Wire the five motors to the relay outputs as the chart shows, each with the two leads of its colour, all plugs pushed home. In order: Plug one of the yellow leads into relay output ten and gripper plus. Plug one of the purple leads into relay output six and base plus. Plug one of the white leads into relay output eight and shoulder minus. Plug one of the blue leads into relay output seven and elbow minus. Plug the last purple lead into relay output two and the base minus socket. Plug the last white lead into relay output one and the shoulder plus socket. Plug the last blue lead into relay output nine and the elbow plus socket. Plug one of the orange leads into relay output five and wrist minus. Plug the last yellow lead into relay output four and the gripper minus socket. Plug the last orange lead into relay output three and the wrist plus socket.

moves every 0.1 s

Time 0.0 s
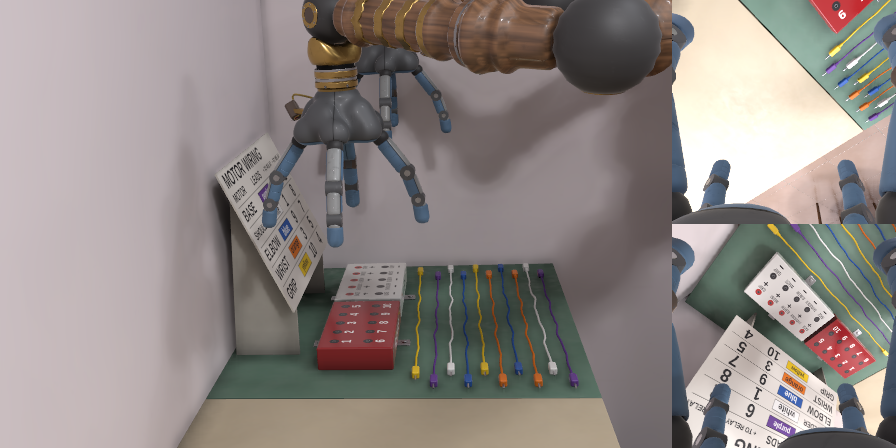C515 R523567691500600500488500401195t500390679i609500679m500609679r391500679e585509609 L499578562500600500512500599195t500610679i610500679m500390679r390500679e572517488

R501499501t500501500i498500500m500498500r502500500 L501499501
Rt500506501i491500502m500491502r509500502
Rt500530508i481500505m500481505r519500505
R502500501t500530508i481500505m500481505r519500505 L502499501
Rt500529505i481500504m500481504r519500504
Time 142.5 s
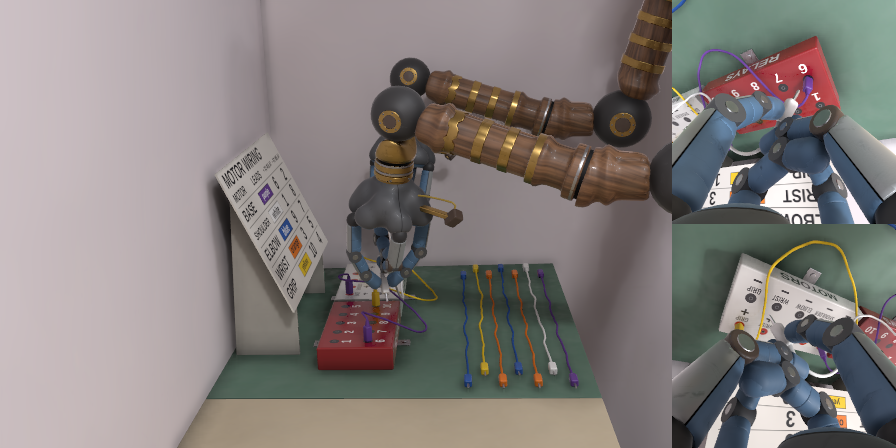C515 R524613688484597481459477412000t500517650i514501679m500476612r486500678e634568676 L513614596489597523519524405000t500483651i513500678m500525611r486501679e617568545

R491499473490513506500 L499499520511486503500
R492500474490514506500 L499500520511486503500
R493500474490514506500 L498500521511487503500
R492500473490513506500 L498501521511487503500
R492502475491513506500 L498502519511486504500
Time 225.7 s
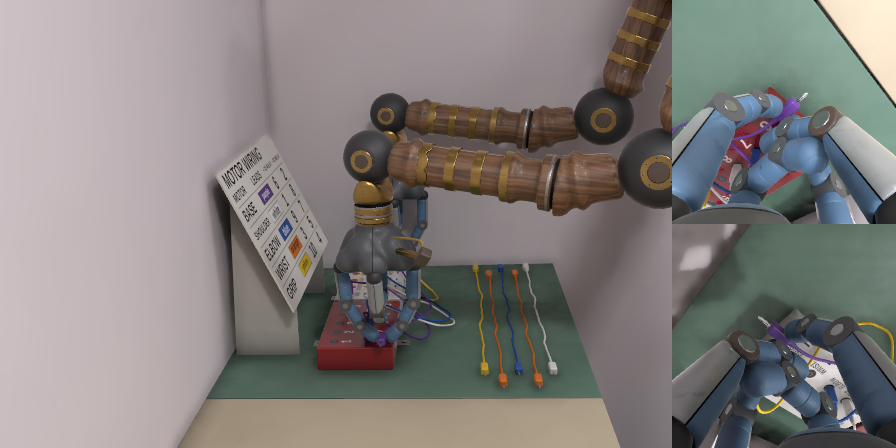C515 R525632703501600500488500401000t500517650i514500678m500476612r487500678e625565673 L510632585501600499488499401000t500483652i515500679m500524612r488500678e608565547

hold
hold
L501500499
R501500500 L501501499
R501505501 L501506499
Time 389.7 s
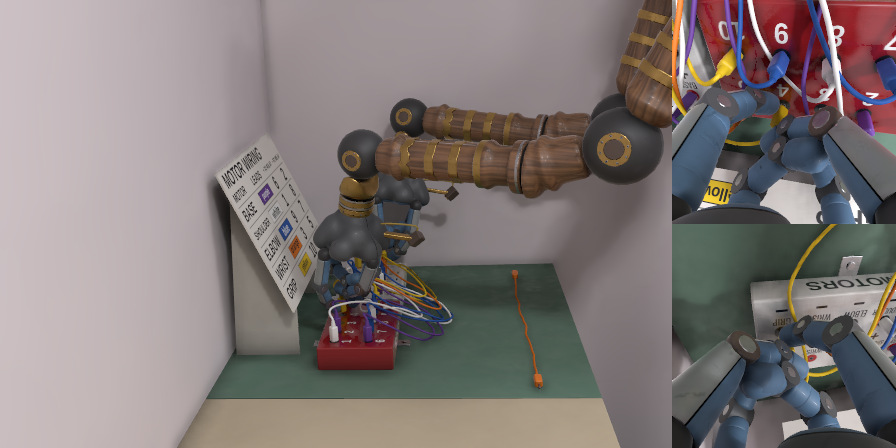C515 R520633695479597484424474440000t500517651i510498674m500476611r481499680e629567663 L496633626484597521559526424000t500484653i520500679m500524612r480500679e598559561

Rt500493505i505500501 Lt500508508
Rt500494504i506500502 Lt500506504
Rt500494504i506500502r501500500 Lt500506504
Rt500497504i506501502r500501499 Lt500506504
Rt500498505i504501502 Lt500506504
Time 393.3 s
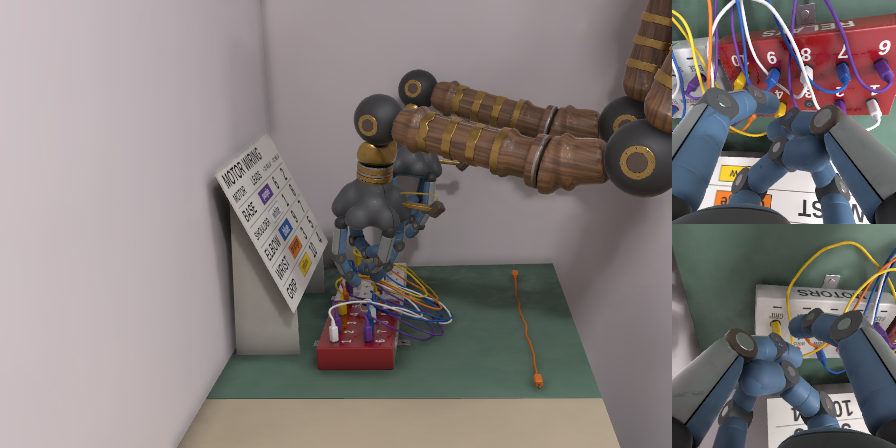C515 R528620695485598486433479428000t500511660i520500679m500475613r481500679e634569663 L507620619488598517546521413000t500491663i520500679m500525613r480500679e606563556

R513497498505485497500 L523497480494517498500t500497496
R513497498504485497500 L523497480494517498500
R514497498504485496500 L524498479494517498500
R514497498505486496500 L524498479494517498500
R514498498505486497500t500501500 L524498480494517498500
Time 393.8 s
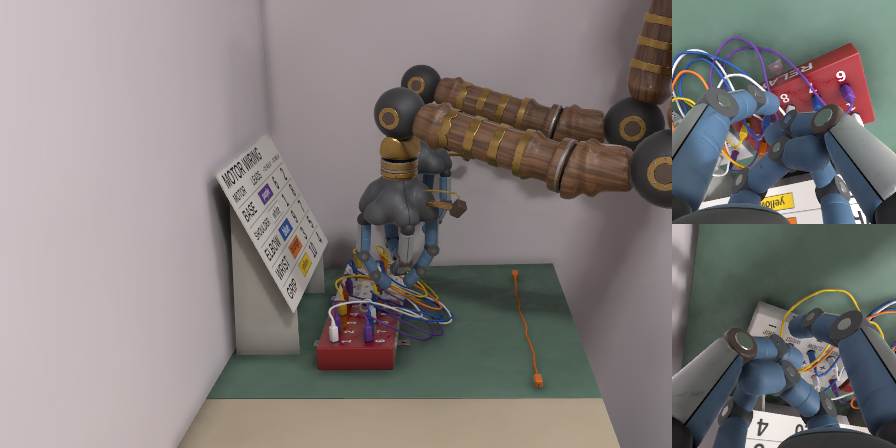C515 R535618694493599491454489412000t500511659i520500679m500475613r481500679e636569663 L519618609495599510519511402000t500489659i520500679m500525613r480500679e614567552

R515499498504485497500 L524498480494516498500
R517500499504486497500t500500501 L527502477495513498500t500499500
R520501498504489498500t500500501 L530506474497510498500
R530507497503493499500t500500501 L533511471498506499500t500500501
R538512498501496499500t500500501 L535514469498503500500t500500501
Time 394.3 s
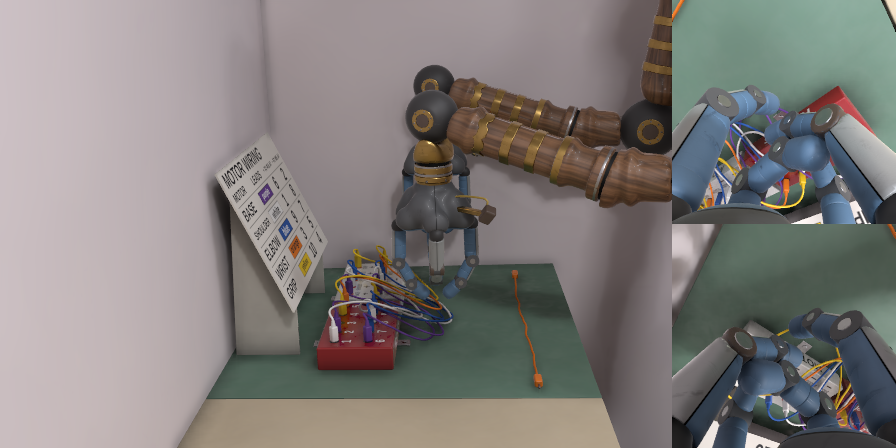C515 R545619694498600498476498403000t500511661i520500679m500475613r481500679e646571664 L534620597499600503494503400000t500488660i520500679m500525613r480500679e629571548

R542515498500498499500 L536515468498502500500t500500501
R541516498500498499500t500503497 L535515469499502499500t500500502
R540517498501498499500t500504496 L534516469499502499500t500499500
R540517498501498500500t500503496 L534517469499502500500t500497497
R540517498500498500500 L535516468498502500500t500497496
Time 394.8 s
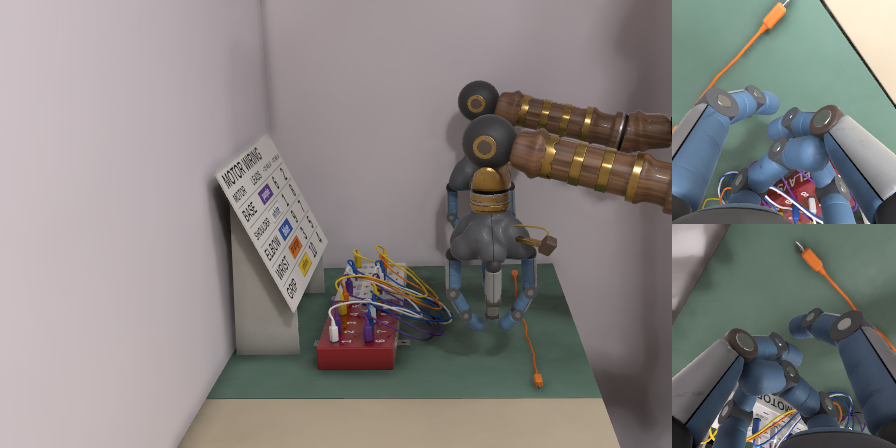C515 R567628694500600500481500402000t500510661i520500679m500475613r481500679e669572665 L554628580500600502490502401000t500491663i520500679m500524613r480500679e654572544

R539516498500498499500t500502498e540496505 L534514470t500497496e541496498
R532513498 L528512476499501500500
R523509499500499500500 L520509483499501500500
R512504499 L510505491499501499500
R503501499t500501500
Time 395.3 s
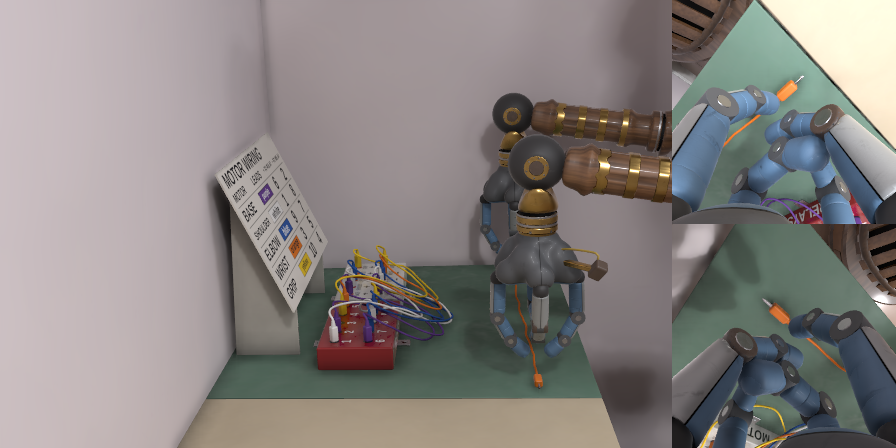C515 R584635694500600500484500401000t500511660i520500679m500475613r481500679e685570667 L569635567500600500487500401000t500489660i520500679m500525613r480500679e670570543

L500500499
Rt500500501 Lt500499500
Rt500500501
Rt500500501 Lt500500501
Rt500500501 L502500500t500500501
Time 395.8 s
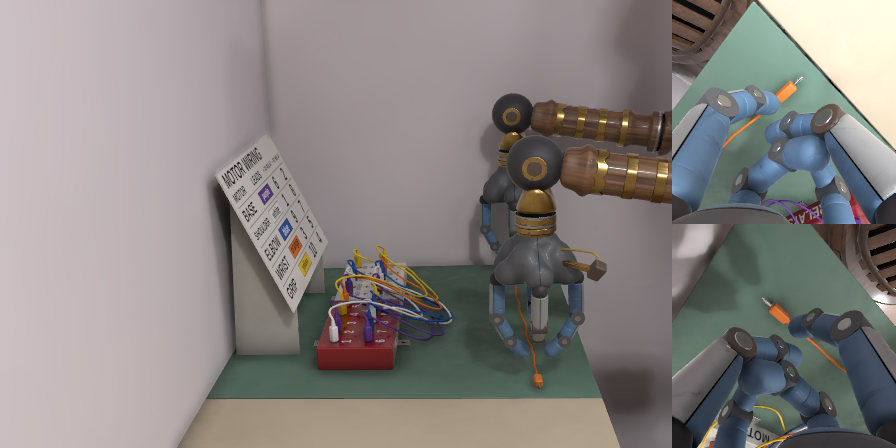C515 R584635694500600500484500401000t500511662i520500679m500475613r481500679e685570667 L569635567500600500487500401000t500488660i520500679m500525613r480500679e669570543

Rt500501500 L502500500t500500501
R501500500t500503496 Lt500500501
hold
Rt500503496 Lt500497497
R501499499 Lt500497496
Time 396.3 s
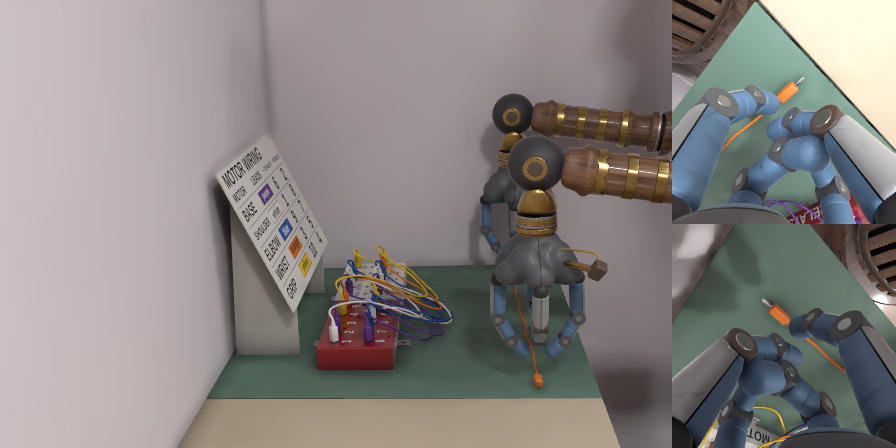C515 R584635694500600500484500401000t500511660i520500679m500475613r481500679e685570667 L569635567501600500487500401000t500491663i520500679m500525613r480500679e670570543

R501506499t500502498 L501506500t500499498
R501518500t500502498 L500518500t500499498
R500523501t500502498 L500523500t500498498
R500519500 L500519500t500498497
R501512500 L501512499t500498497
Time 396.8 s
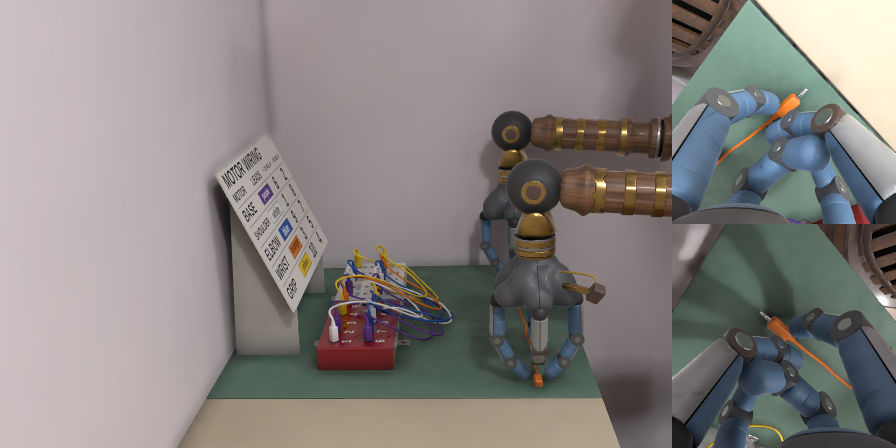C515 R584644694500600500484500401000t500512658i520500679m500475613r481500679e685570667 L569644567501600500487500401000t500489660i520500679m500525613r480500679e669570543

R502506499 L501506499t500498497
R501502499 L502503500
Rt500500501 L501501500
Lt500499500
Rt500500501 Lt500500501
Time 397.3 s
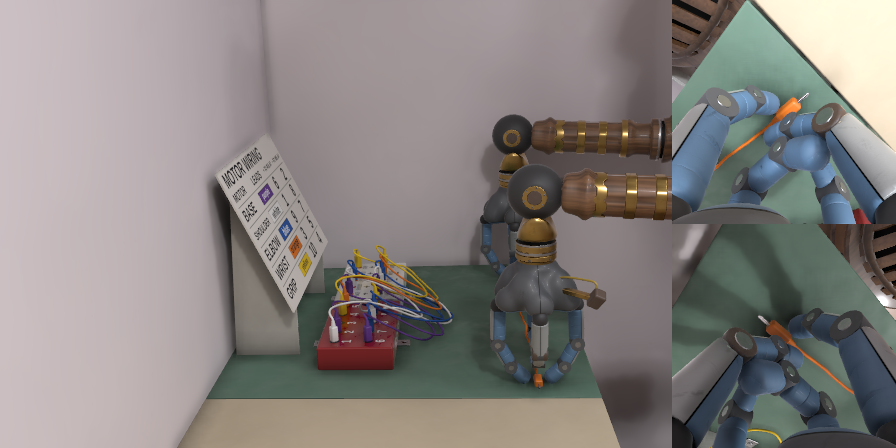C515 R584646694500600500484500401000t500511660i520500679m500475613r481500679e685570667 L569646567501600500487500401000t500488658i520500679m500525613r480500679e669570543

Lt500500502
Rt500502498
Rt500501498
L500500499t500499498
R500500500t500502498 Lt500499498
Rt500502497
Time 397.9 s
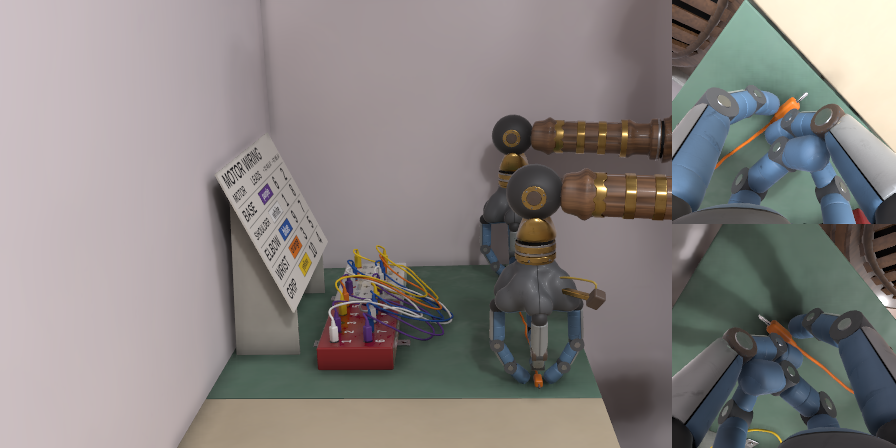C515 R584646694500600500484500401000t500511659i520500679m500475613r481500679e685570667 L569646567501600500487500401000t500489659i520500679m500525613r480500679e669570543

Rt500502497 Lt500498497
R501499499t500502498
Rr499501500 Lt500492493i495501500r505500500
Rr499500500 Lt500492492
Rt500501500
Lt500495494i498500499r505500499
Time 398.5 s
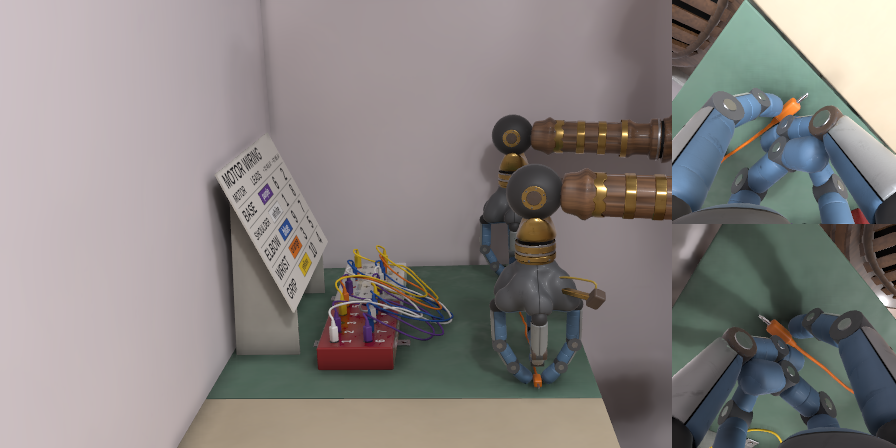C515 R584646694500600500484500401000t500512657i520500679m500475613r480500679e685570667 L569646567501600500487500401000t500484653i515500679m500524612r484500679e669570543

Rt500500501 Lr507500497
Rt500500501 Lr507500497
Rt500500502
Rt500501500 Lt500497497r504500498
Rt500502498 Lt500497498i498500499
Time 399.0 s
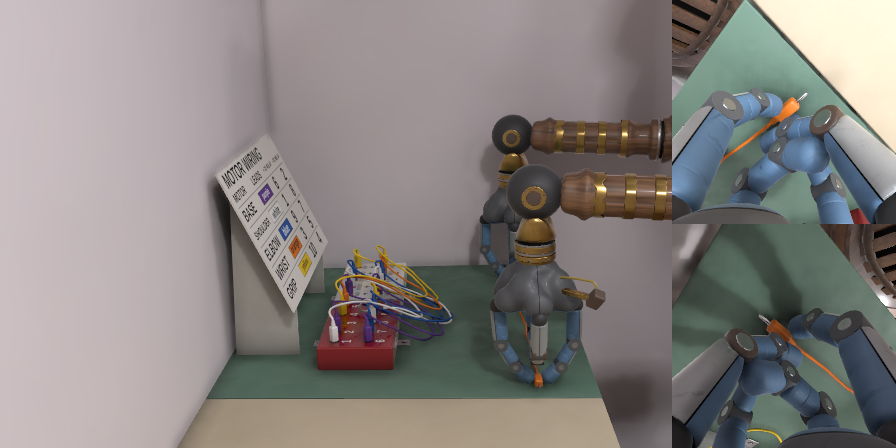C515 R584646694500600500484500401000t500510661i520500679m500475613r480500679e685570667 L568646567501600500487500401000t500483652i516500679m500524612r488500678e669570543

Rt500501498 Lt500496497r503500499
Rt500501498 Lt500496495
Rt500502498 Lt500497496
Rt500502497
Rt500508493i495500500r505500500
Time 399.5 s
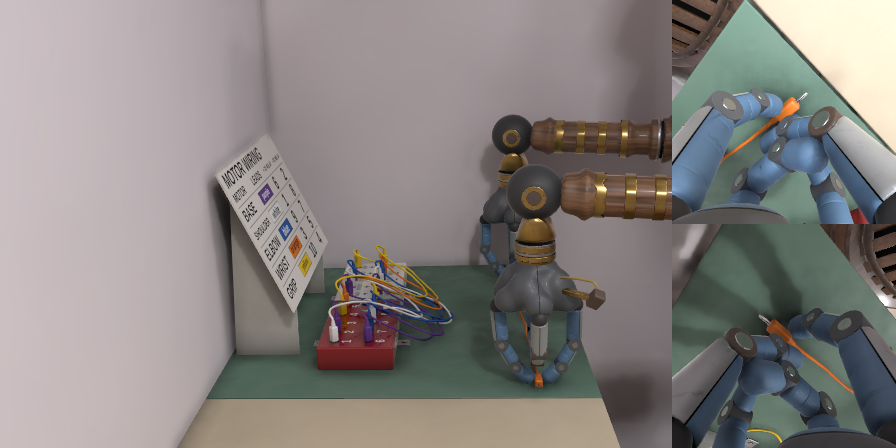C515 R584646694500600500484500401000t500511659i520500679m500475613r480500679e685570667 L569646567501600500487500401000t500483651i516500679m500524612r487500679e669570543

Rt500508493
Rt500507493i495500499r506500499
Ri493500497r507500497
Rt500505495i492500497r508500497
Rt500504495i492501497r508500496
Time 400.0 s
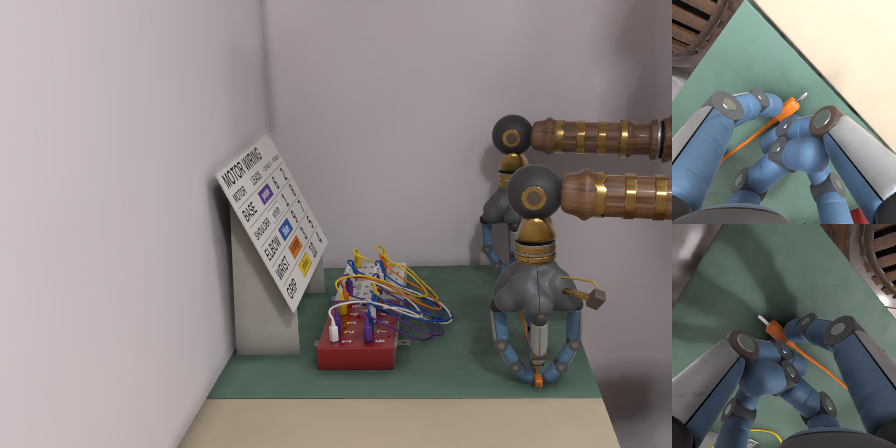C515 R584646694500600500484500401000t500517653i514500678m500476612r486500678e685570667 L569646567501600500487500401000t500483652i516500679m500524612r487500679e669570543

Rt500504496r508500496
Ri493501496
Rt500503498i493500496
Rt500504496
Rt500504495
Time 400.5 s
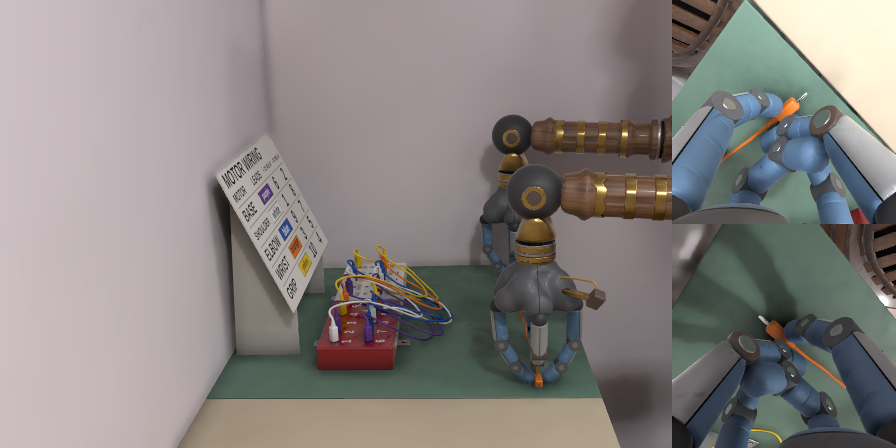C515 R584646694500600500484500401000t500516653i514500679m500476612r486500678e685570667 L569646567501600500487500401000t500484652i516500679m500524612r487500679e669570543

hold
hold
R501496499 L501496500
R500490500 L500490500
R495478501500499500500 L494478501
R487467502 L487467502
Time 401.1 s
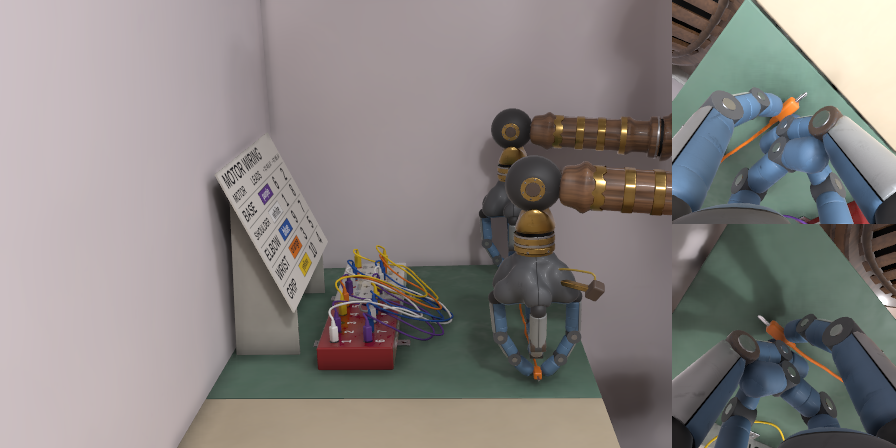C515 R583641694500600500484500401000t500517651i514500679m500476612r486500678e684570667 L567641568500600500487500401000t500483652i516500679m500524612r488500679e668571543

R477466504 L477466505
R468471506 L468471508
R464474507500499499500 L464474508
R464474507 L464474508
R464474507 L465475509
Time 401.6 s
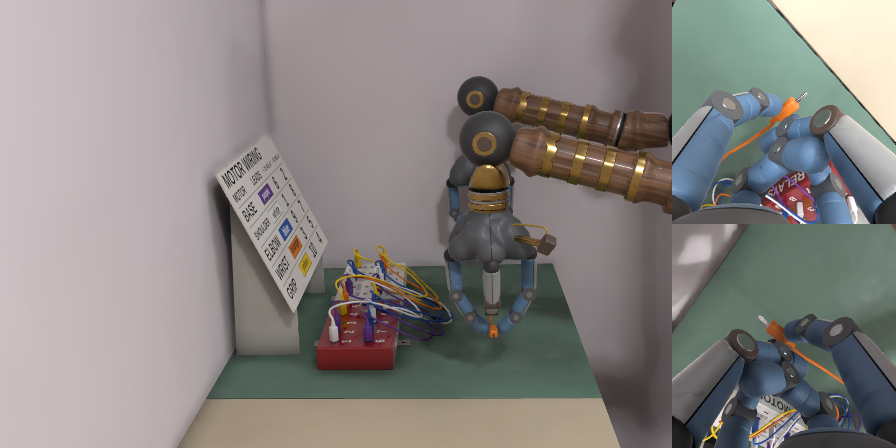C515 R566625697500600500486500401000t500517652i514500679m500476612r486500678e663572666 L550625571500600500487500401000t500483652i516500679m500524612r488500679e649572544

R464476507 L465477509
R462483508501499500500 L462483509
R460490508 L459491509
R458495508 L458496510
R457498508500499501500 L458499510501499501500
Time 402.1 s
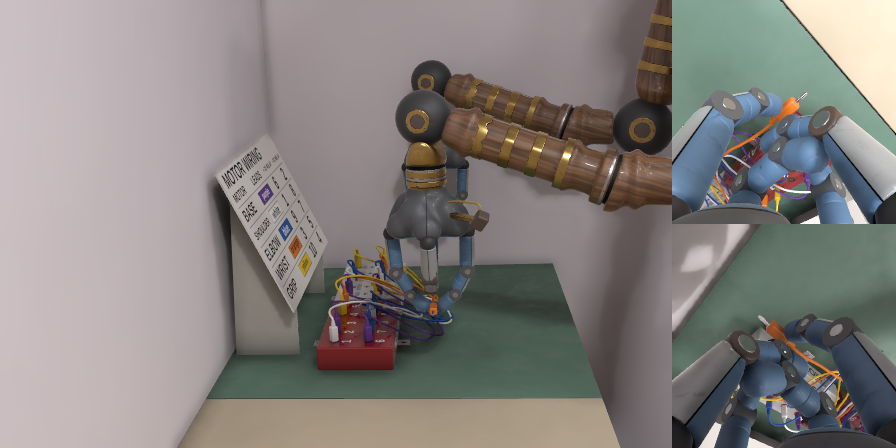C515 R543617701501600500486500401000t500517651i514500679m500476612r486500678e637569664 L528617576501600499487499401000t500484652i516500679m500524612r488500679e624570546

R459503508 L459503511t500496495
R462509507501499501500 L464509512
R474522502 L476522512t500496495
R486533498 L489533512
R495532495 L498532510
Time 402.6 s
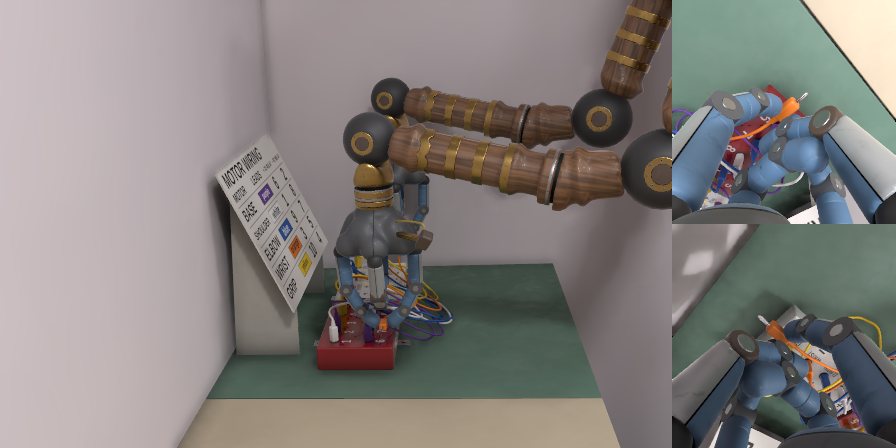C515 R526625704502600500488500401000t500517652i514500679m500476612r486500678e621564664 L511625582501600500488500401000t500483650i516500679m500524612r488500679e608565548

R499523495 L502523506
R501512497 L503512503
hold
R501500499
hold
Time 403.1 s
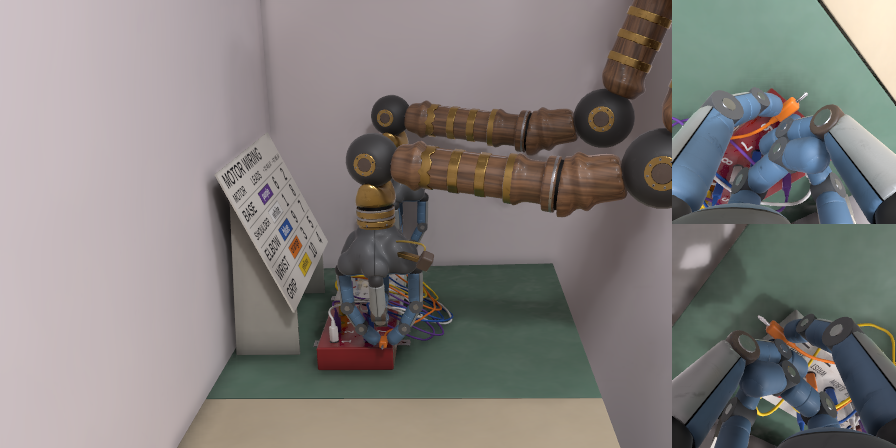C515 R525633703500600500488500401000t500517652i514500679m500476612r486500678e622565664 L511634585500600500488500401000t500483650i516500679m500525611r488500678e609565549

hold
hold
R502505501 L501506499
R502510502 L501511499
R501510502 L501509499
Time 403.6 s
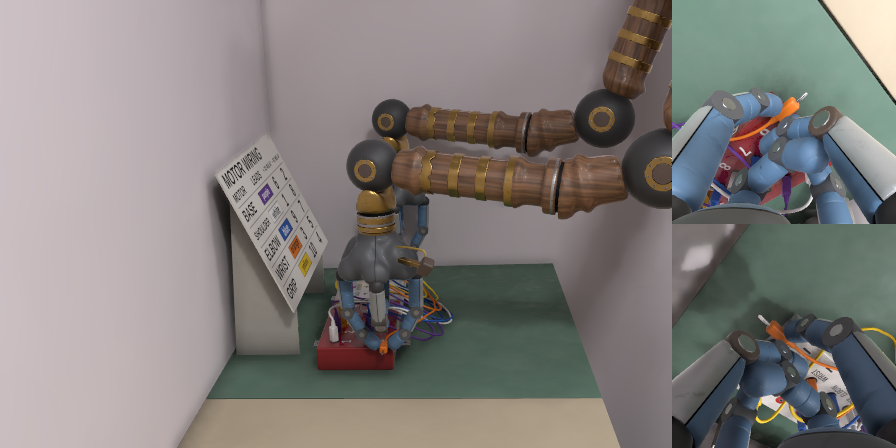C515 R525635703500600500488500401000t500517651i514500679m500476612r486500678e622565664 L511636585500600500488500401000t500483650i516500679m500524612r488500678e609565549

R501506502 L500506498
R501506501 L500506497
R501506501 L501506497
R501506500 L501507498
R501504500 L501506498
